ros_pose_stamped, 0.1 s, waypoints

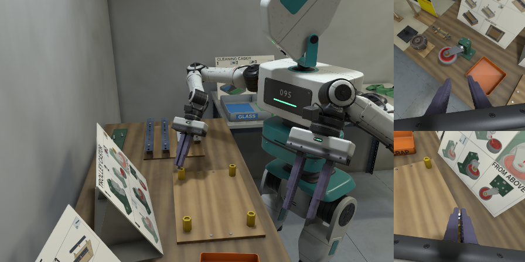R 443 -222 99, 55 27 -79, 45 -89 1, 6. L 504 364 270, 48 13 -87, 26 -97 0, 43. Base. Camera 1032 738 728, -52 -75 -41, -82 58 -2
right_pose: {position: {x: 0.4429, y: -0.2224, z: 0.0994}, orientation: {x: -0.920, y: -0.219, z: -0.317, w: 0.071}}
right_gripper: {position: 0.0059}
left_pose: {position: {x: 0.5043, y: 0.3640, z: 0.2703}, orientation: {x: -0.958, y: -0.125, z: -0.257, w: 0.034}}
left_gripper: {position: 0.0426}
base: {forward: 0.0000, left: 0.0000, turn_left: 0.000}

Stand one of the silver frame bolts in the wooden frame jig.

right_pose: {position: {x: 0.4236, y: -0.0955, z: 0.1023}, orientation: {x: -0.881, y: -0.342, z: -0.303, w: 0.119}}
right_gripper: {position: 0.0003}
left_pose: {position: {x: 0.5043, y: 0.3640, z: 0.2702}, orientation: {x: -0.958, y: -0.118, z: -0.259, w: 0.033}}
base: {forward: -0.0001, left: 0.0000, turn_left: 0.000}
